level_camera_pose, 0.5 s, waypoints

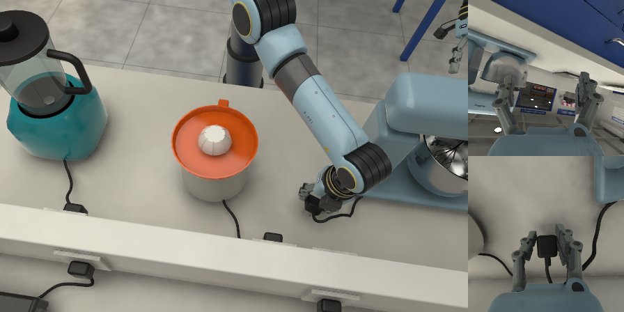R 213 709 307, -9 98 17, 94 14 -32, 36. L 651 640 638, 3 55 -84, 96 23 19, 104. Camera 739, 4 86 51, 100 -5 0
R553677327491598517594514468036 L663660409503555416596523519104

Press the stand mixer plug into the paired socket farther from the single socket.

R549677326480597512598520504027
